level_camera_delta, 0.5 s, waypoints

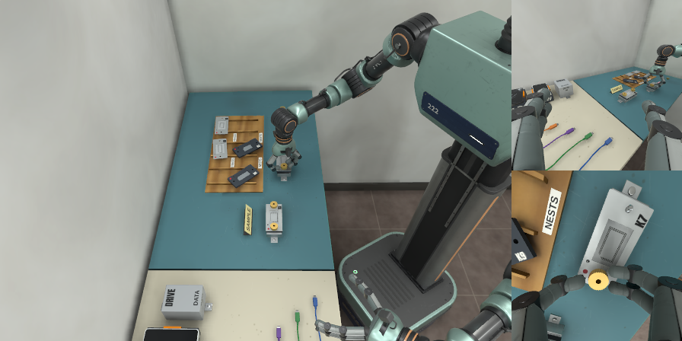R 63 1058 946, 0 100 0, 92 0 40, 29, tips 0 -23 129, 12 23 131, -12 22 130. L 161 870 345, -76 18 63, 64 0 77, 126, tips 0 75 145, 12 -74 147, -12 -74 147. Base. Camera 1095, -3 75 66, 100 4 0

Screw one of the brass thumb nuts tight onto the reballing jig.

R500500500500498500491t500505500i500495499m500495500 L500500500 B500500500
